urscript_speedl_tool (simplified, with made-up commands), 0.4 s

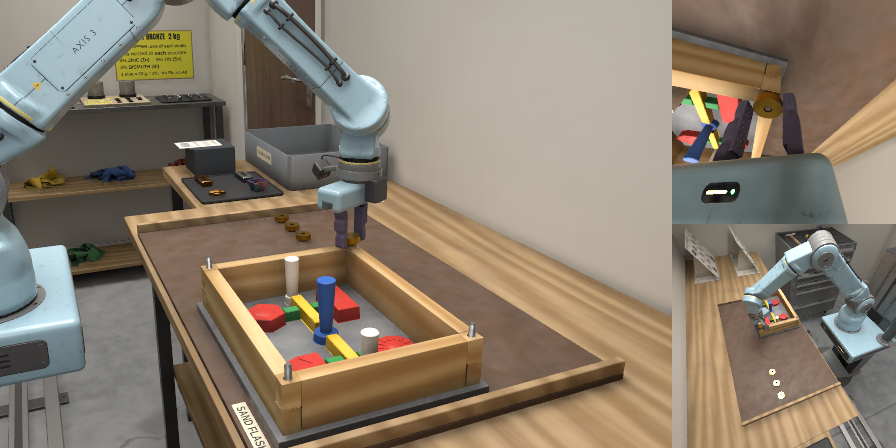R 37 345 983, 0 100 0, 61 0 79, 36. Base. Camera 445, 0 32 95, 100 -1 0

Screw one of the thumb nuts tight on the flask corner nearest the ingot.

speedl(in_tool([0.032, -0.014, 0.000, -0.01, 0.01, -2.11]), a=5)
rq_move(126)
set_base([0.000, 0.000, 0.000])
